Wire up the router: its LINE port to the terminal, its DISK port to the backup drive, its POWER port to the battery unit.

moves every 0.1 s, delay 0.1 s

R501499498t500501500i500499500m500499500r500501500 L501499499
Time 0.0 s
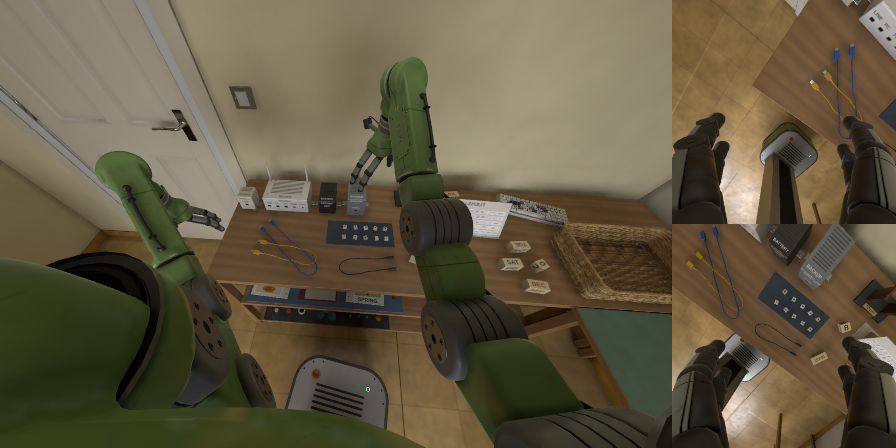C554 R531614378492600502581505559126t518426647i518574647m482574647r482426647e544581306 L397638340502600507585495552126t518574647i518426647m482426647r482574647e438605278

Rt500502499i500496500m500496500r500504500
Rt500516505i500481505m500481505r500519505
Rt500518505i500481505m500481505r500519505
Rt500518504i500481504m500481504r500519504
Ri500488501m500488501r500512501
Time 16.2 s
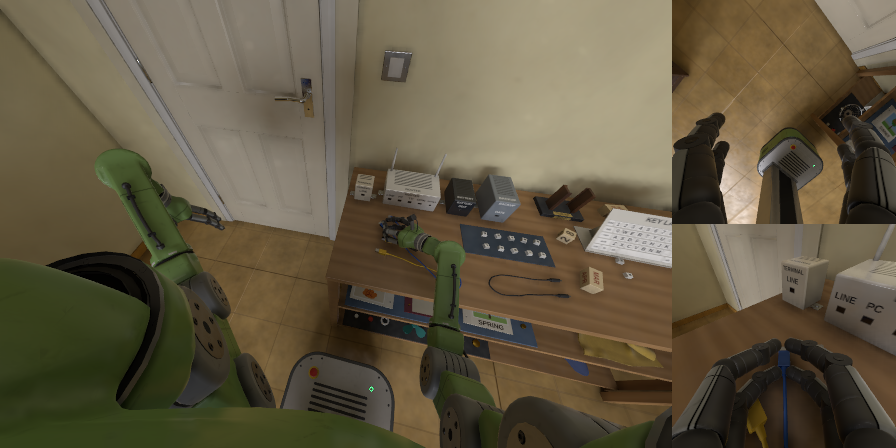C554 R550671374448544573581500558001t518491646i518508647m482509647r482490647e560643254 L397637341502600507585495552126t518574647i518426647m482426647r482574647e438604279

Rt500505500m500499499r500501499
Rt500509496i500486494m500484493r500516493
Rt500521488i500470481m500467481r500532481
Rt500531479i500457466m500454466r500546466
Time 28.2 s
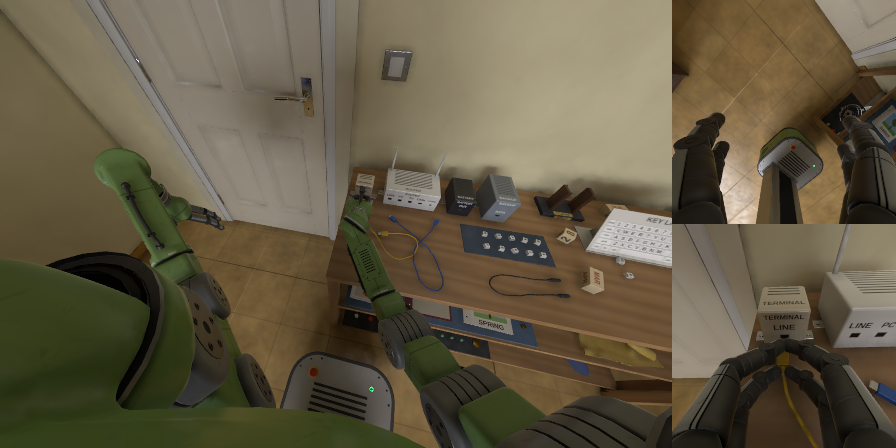C554 R526664398518549585598500479000t518497645i518506646m482507647r482489648e539634271 L397637341502600507585495552126t518574647i518426647m482426647r482574647e438603278

hold
Rt500522485i500464474
R501499499t500489500i500502498
Rt500482501i500508499
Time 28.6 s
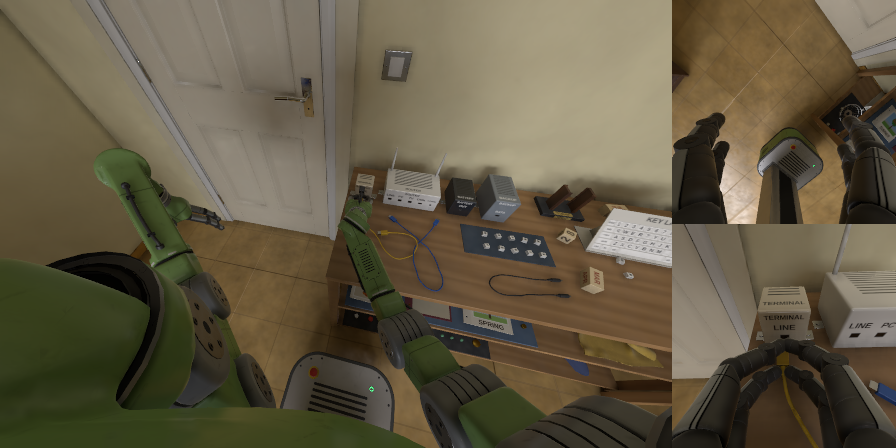C554 R526664398518549585598500479000t518496645i518505646m482507647r482489648e539634271 L397637341502600507585495552126t518574647i518426647m482426647r482574647e438603278

Rt500481501
Rt500485502i500512502
Ri500513502
Rt500497500i500513501
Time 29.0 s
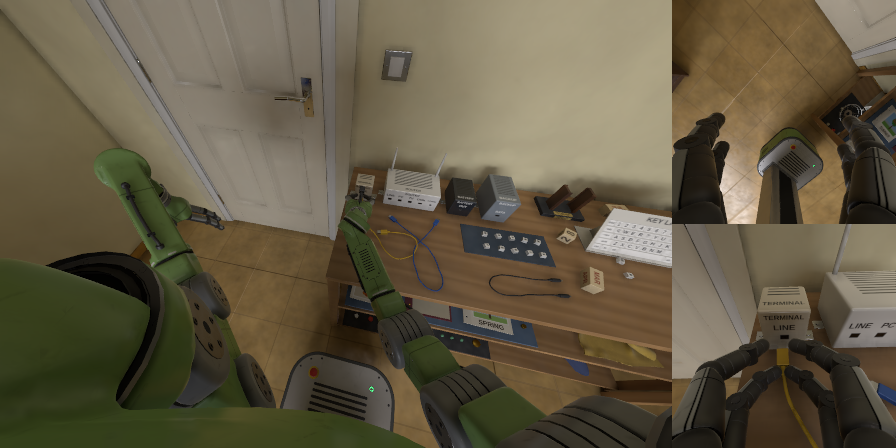C554 R526664398518549585598500479023t518475647i518514646m482507647r482489648e539634271 L397637341502600507585495552126t518574647i518426647m482426647r482574647e438603278

hold
hold
hold
hold
R503499503
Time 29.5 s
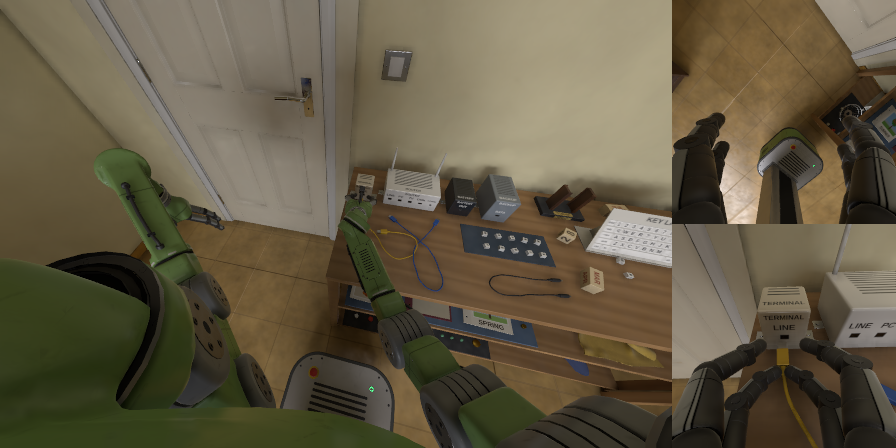C554 R526664398518549585598500479036t518474647i518525646m482507647r482489648e539634271 L397637341502600507585495552126t518574647i518426647m482426647r482574647e438603278

R504499507500501500500
R504499507
R503499506
R502500504
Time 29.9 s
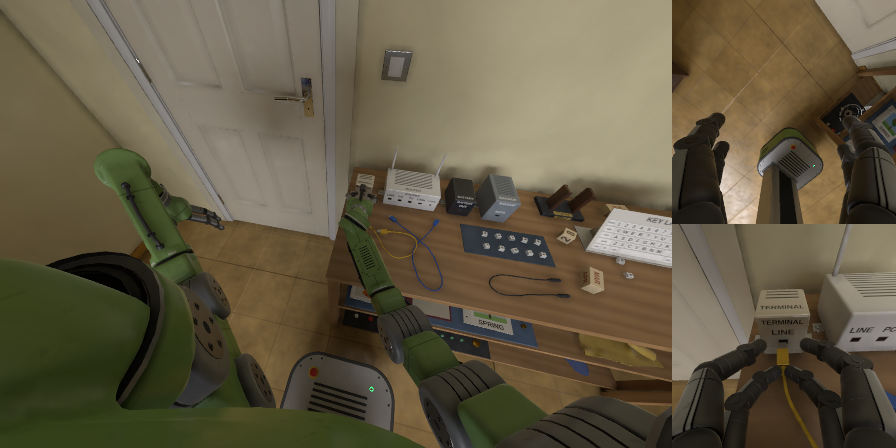C554 R527664401519549585598500478036t518474647i518526646m482507647r482489648e539633274 L397637341502600507585495552126t518574647i518426647m482426647r482574647e438603278

R502498504
R502498503
hold
hold
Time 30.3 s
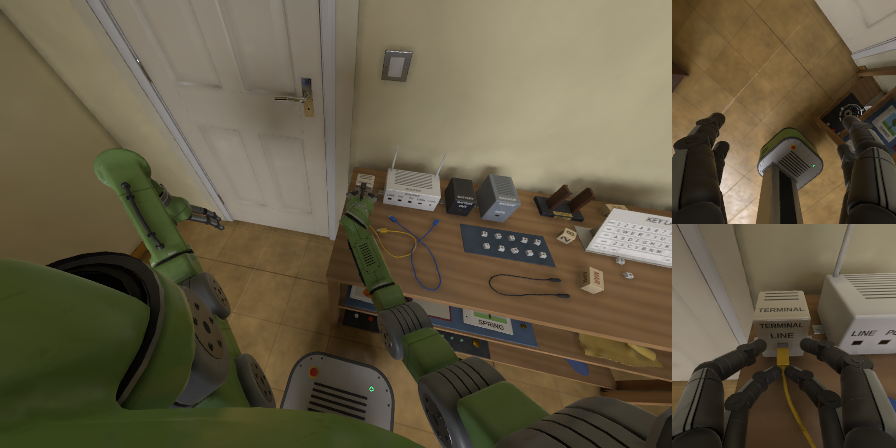C554 R527664402519549585598500478036t518474647i518526646m482507647r482489648e539632275 L397637341502600507585495552126t518574647i518426647m482426647r482574647e438603279

hold
R501499501501500500500
hold
hold
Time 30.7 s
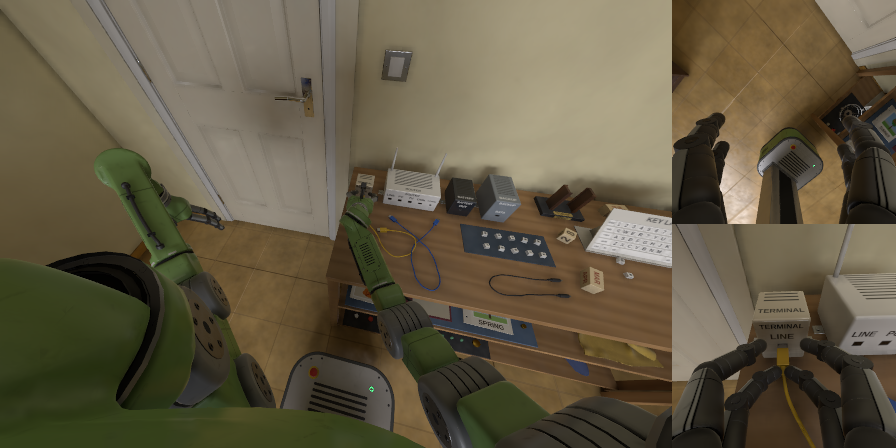C554 R527664402519549585598500478036t518474647i518526646m482507647r482489648e539632275 L397637341502600507585495552126t518574647i518426647m482426647r482574647e438603278

hold
hold
R501498502
R501497504
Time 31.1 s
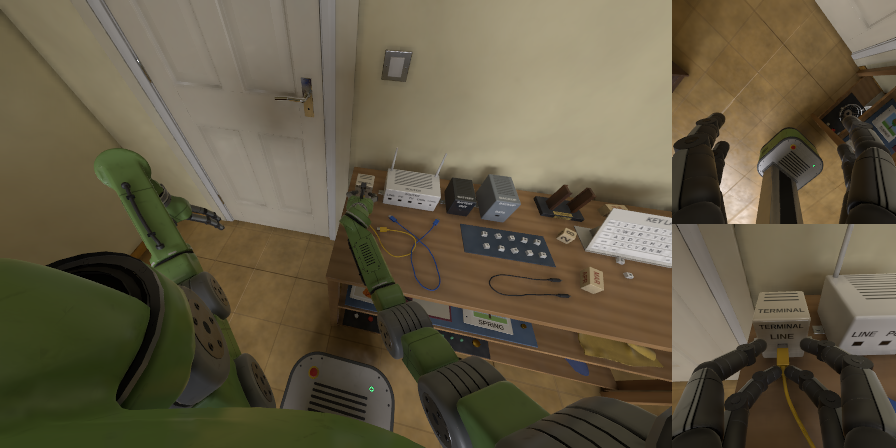C554 R527664403519549585598500478036t518474647i518526646m482507647r482489648e539632276 L397637341502600507585495552126t518574647i518426647m482426647r482574647e438603279

R502497505
R502497507
R502497508
R503497510
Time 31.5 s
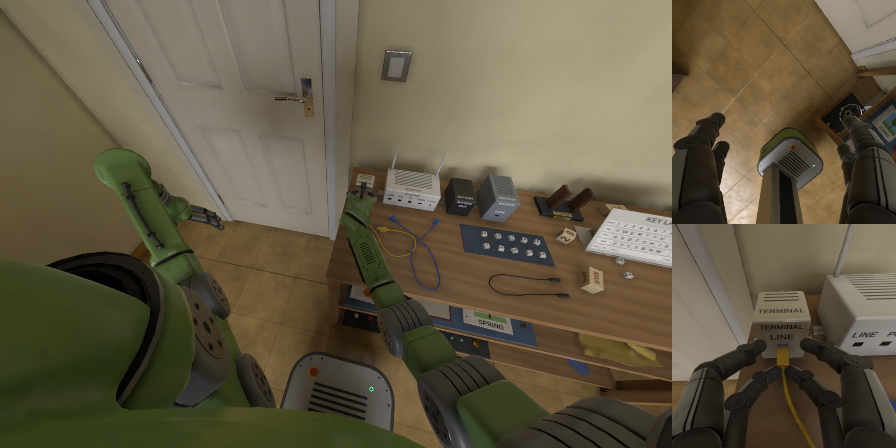C554 R528664403519550585598500478036t518474647i518526646m482508647r482489648e539631277 L397637341502600507585495552126t518574647i518426647m482426647r482574647e438603279

R503498510
R503498510
hold
R503498507
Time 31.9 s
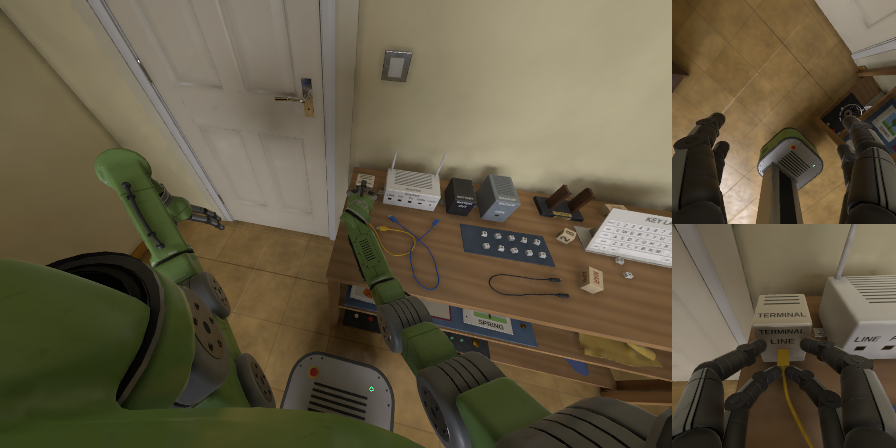C553 R528664405519550585598500478036t518474647i518526646m482508647r482490648e538630279 L397637341502600507585495552126t518574647i518426647m482426647r482574647e438603279

hold
hold
hold
R502499504
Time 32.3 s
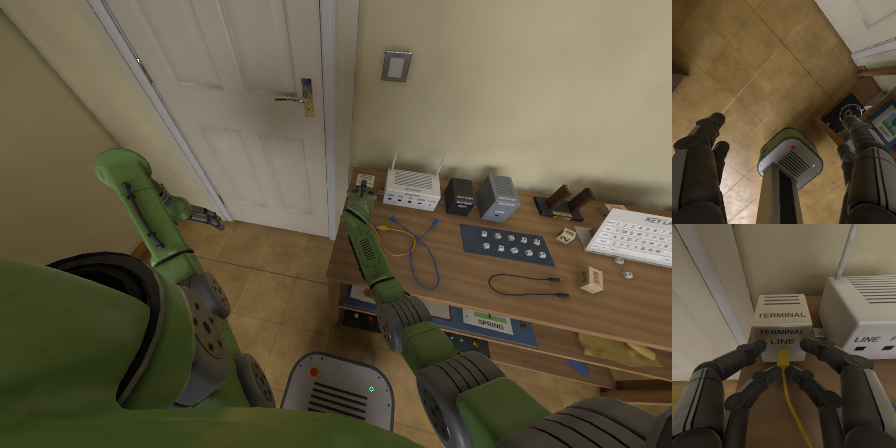C553 R528664405519550585598500478036t518474647i518526646m482508647r482490648e538630279 L397637341502600507585494552126t518574647i518426647m482426647r482574647e438604279

R501499502
R501500499
R500500497
R500500497
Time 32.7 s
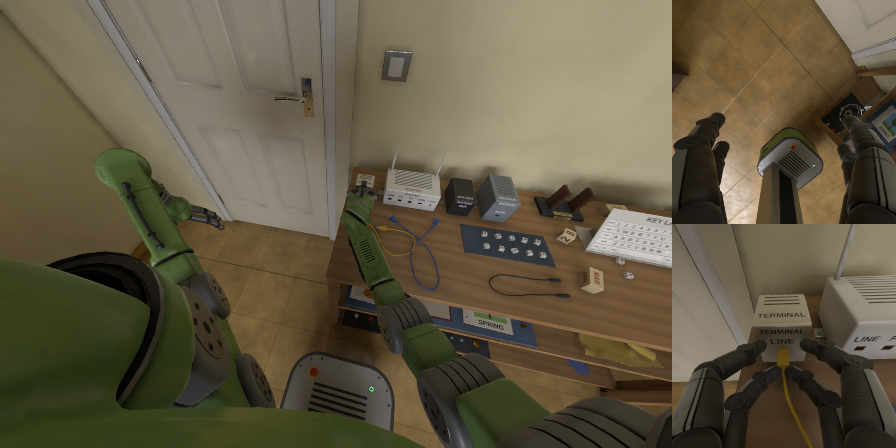C554 R528664404519549585598500478036t518474647i518526646m482508648r482490648e538631277 L397637341502600507585495552126t518574647i518426647m482426647r482574647e438603278

hold
hold
Rm500489493r500512492
Rm500508499r500492498
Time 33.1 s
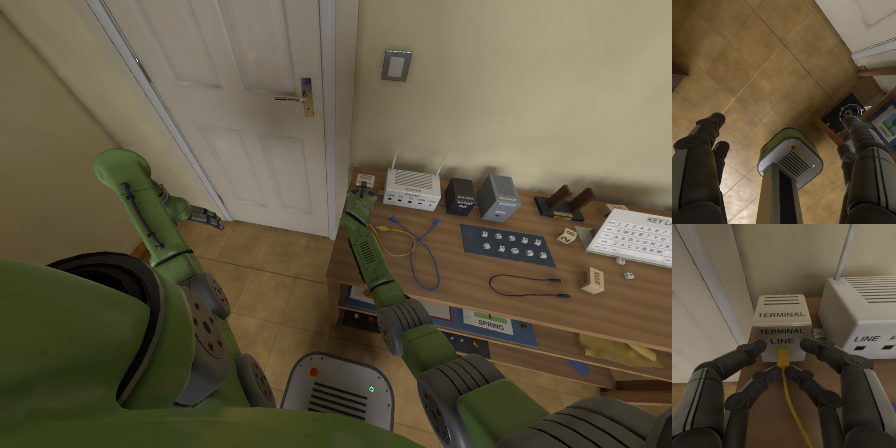C554 R528664404519548585598500478036t518474647i518526646m482508648r482490648e538631276 L397637341502600507585495552126t518574647i518426647m482426647r482574647e438603278

hold
Rm500509499r500490499
Rm500511500r500491501
Rm500506500r500497501
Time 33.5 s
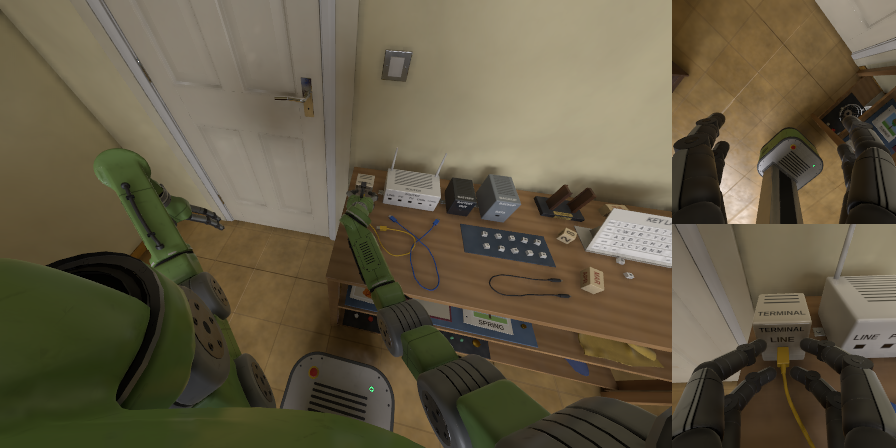C554 R528664404519549585598500478036t518474647i518526646m482517646r482480645e538631276 L397637341502600507585495552126t518574647i518426647m482426647r482574647e438603278

Rm500503501
hold
hold
R500487495t500496500i500504500m500510500r500490500
R500474490500499500500t500494500i500506500m500512500r500488500
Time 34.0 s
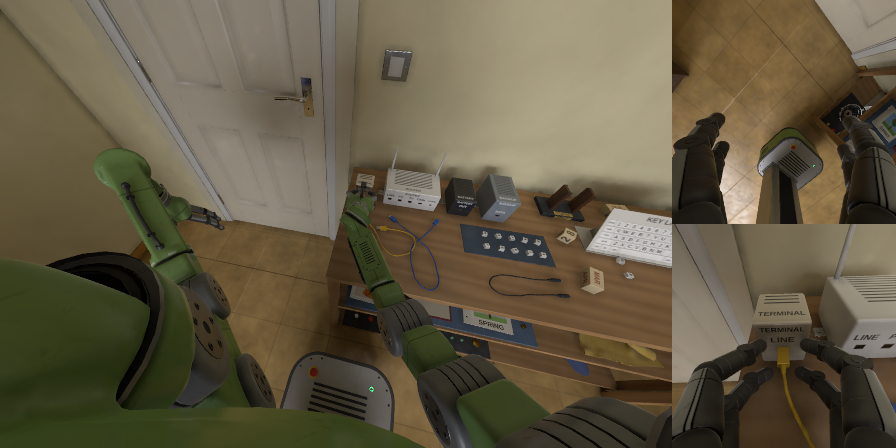C554 R527664404519549585598500478036t518474647i518526646m482520647r482480646e538631276 L397637341502600507585495552126t518574647i518426647m482426647r482574647e438603278

R502468485500494500500t500495500r500490500
R507471481499489500500
R511480481499485500500
R514491484499483500500
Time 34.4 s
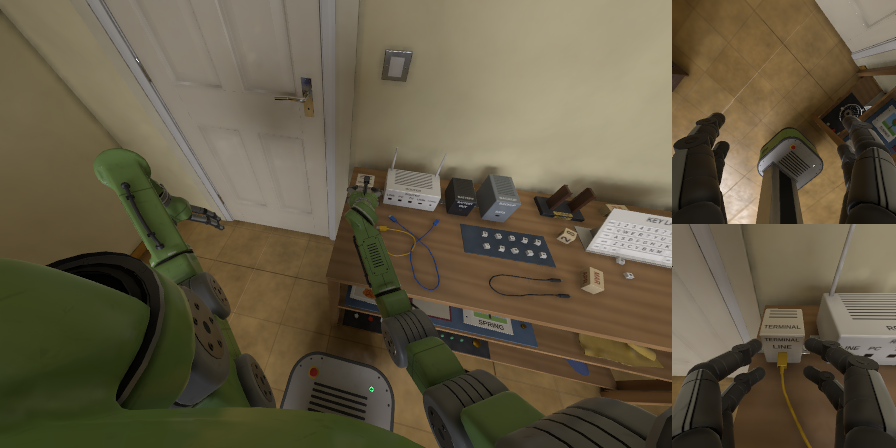C554 R528653398512549586599500486047t518468647i518531646m482531647r482469646e541633270 L397637341502600507585495552126t518574647i518426647m482426647r482574647e438603278

R514499486499482500500e517510487 Le500499501
R514501487499481501500
R514503487499481500500
R515503488499481500500
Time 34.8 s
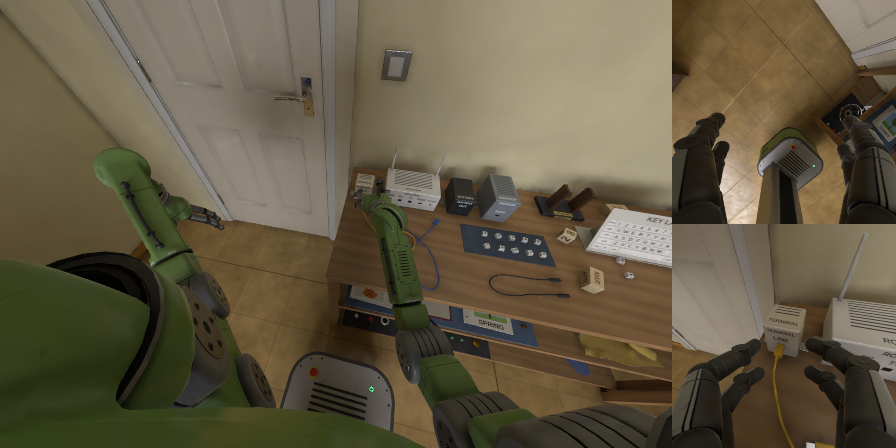C554 R533651392490550586599500512048t518468647i518532646m482532647r482469646e548637264 L397637341502600507585495552126t518574647i518426647m482426647r482574647e438603278

R515503488498481500500
R514503487498481500500
R514503487499482500500
R514503488499481500500
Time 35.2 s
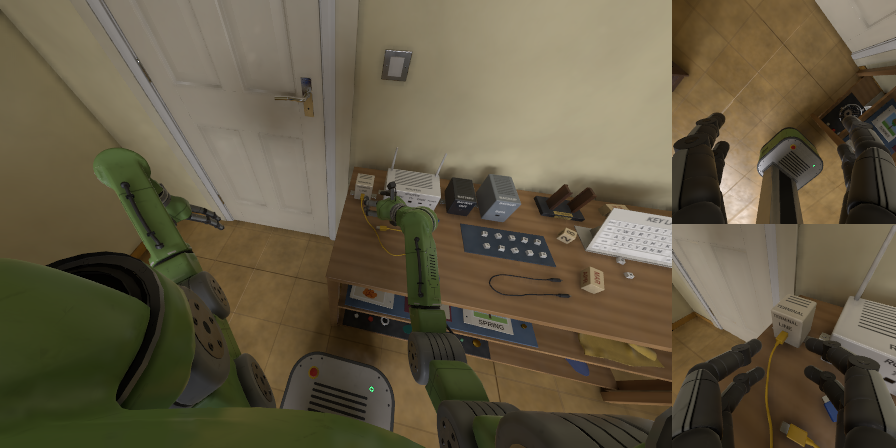C554 R537652387468552579592500538048t518468647i518532646m482532647r482469646e554637263 L397637341502600507585495552126t518574647i518426647m482426647r482574647e438603278

R514504488499481500500
R514503488499481500500
R514504487498481499500
R514503488498481499500
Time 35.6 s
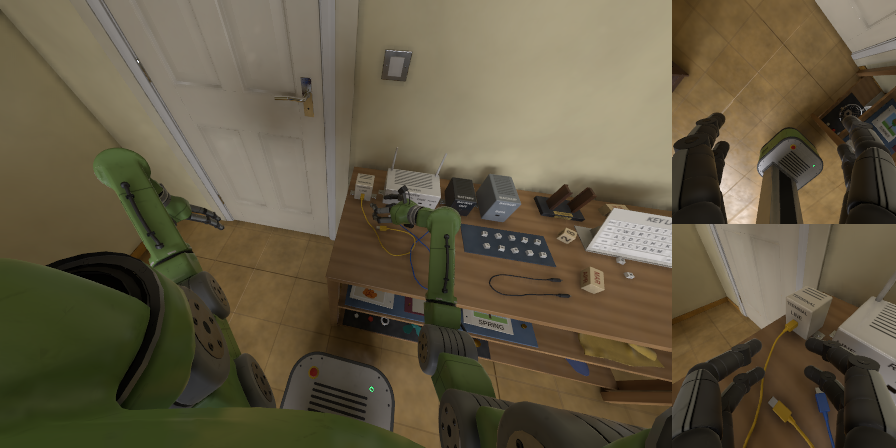C554 R542654382448553567579500562048t518468647i518532646m482532647r482469646e560636266 L397637341502600507585495552126t518574647i518426647m482426647r482574647e438603278

R513504488498482499500
R513503488499482499500
R512502488499483499500
R510501490499486499500
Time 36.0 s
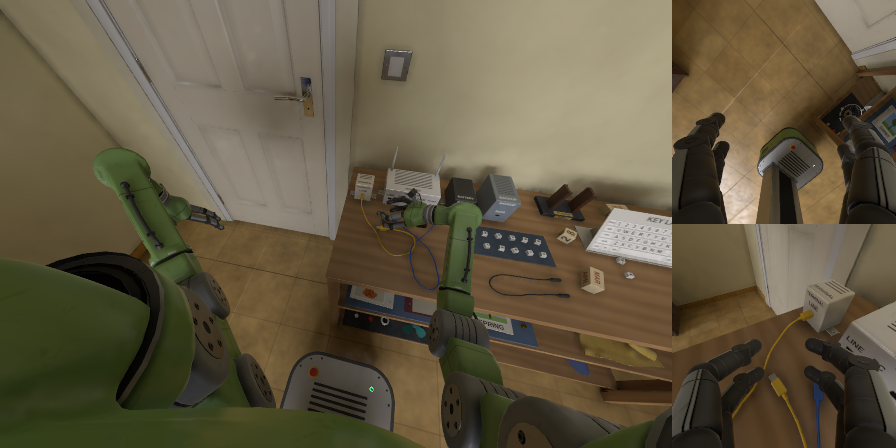C554 R547655376433555550560500580048t518468647i518532646m482532647r482469646e566632272 L397637341502600507585495552126t518574647i518426647m482426647r482574647e438603278

R506501494499492500500
hold
hold
hold
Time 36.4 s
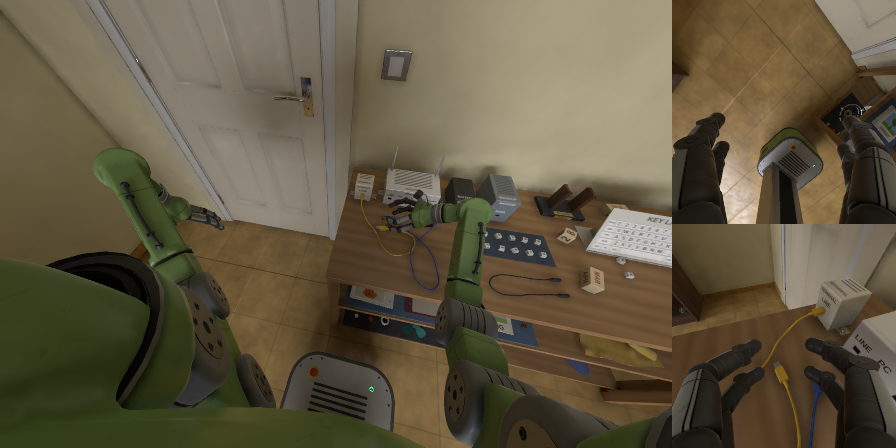C554 R550656374427555541549500587048t518468647i518532646m482532647r482469646e569629276 L397637341502600507585495552126t518574647i518426647m482426647r482574647e438603278

R502510499501497502500t500506500i500495500m500494500r500505500
R503521499503495504500t500511500i500490500m500489500r500510500
R503526500503495505500t500509498i500487497m500486497r500513497
R502526500502496505500t500501500i500499500m500498500r500501500
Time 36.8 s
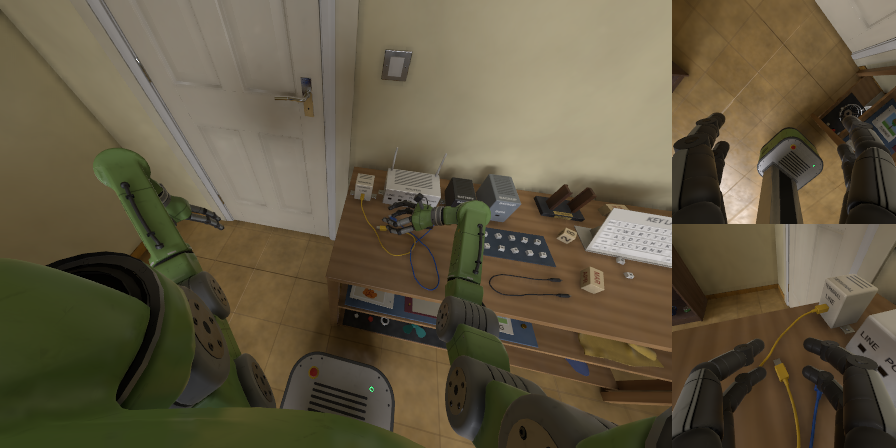C554 R550660374424553539545500589039t518473647i518528646m482527647r482472647e570628277 L397637341502600507585495552126t518574647i518426647m482426647r482574647e438603278

R501520500501497503500t500502500i500498500m500498500r500502500
R500513499t500509498i500488497m500487496r500512497
R499509499t500523491i500469487m500468486r500532487
R499509499t500500501i500501500m500500501r500500501
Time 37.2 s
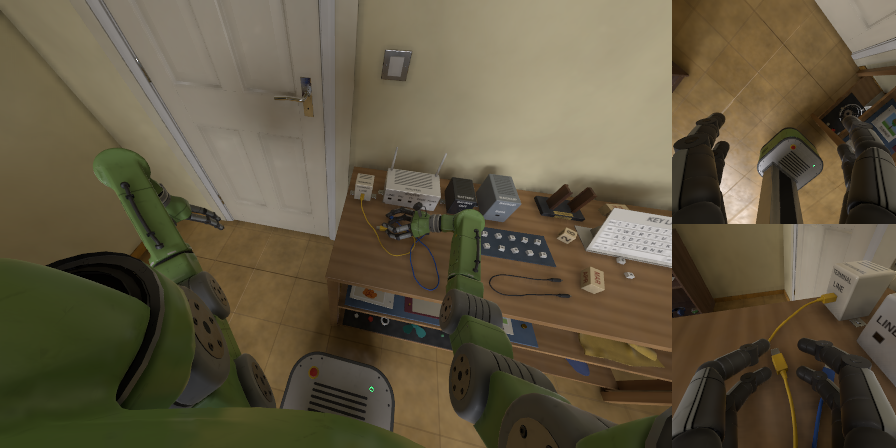C554 R550669374420548536541500591026t518479646i518521645m482520646r482479646e572627280 L397637341502600507585495552126t518574647i518426647m482426647r482574647e438603278

Rt500492503i500510504m500512504
Rr500485506
R500500499m500510503r500490503
Rm500506502r500492502
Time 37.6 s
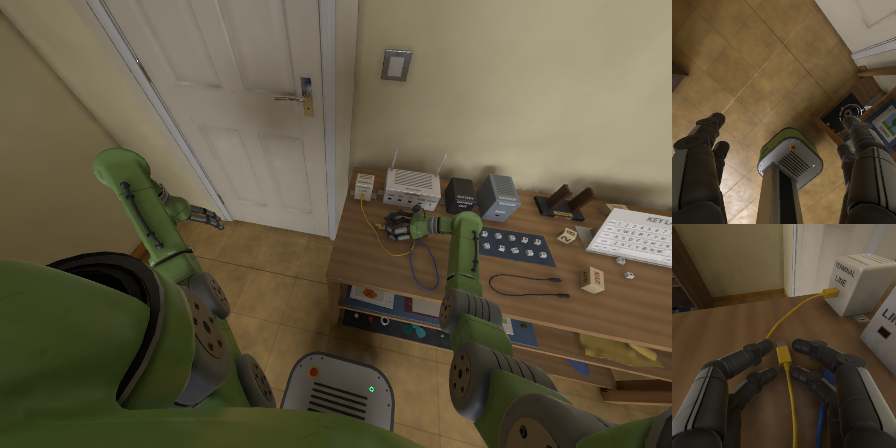C554 R550671374420548536541500591023t518480646i518519646m482517645r482483646e572627281 L397637341502600507585495552126t518574647i518426647m482426647r482574647e438603278

R499501499m500505501
R498501502m500505501r500494501
R496501504r500495501
R497501503
